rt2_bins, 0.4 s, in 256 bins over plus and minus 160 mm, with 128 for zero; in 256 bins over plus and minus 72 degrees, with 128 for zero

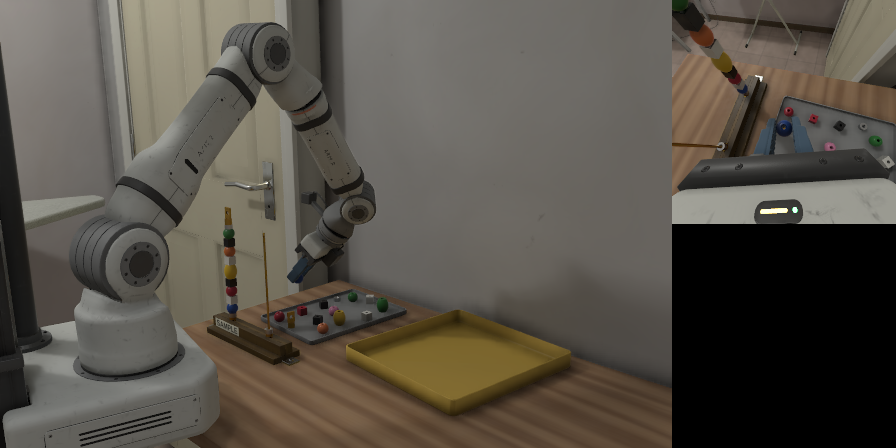R 477 285 124, -34 56 -75, 85 52 0, 22. Base. Camera -159 -1109 614, 45 86 -24, 88 -47 -3

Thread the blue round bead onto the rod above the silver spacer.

0 109 92 186 128 128 112 212 128 128 128
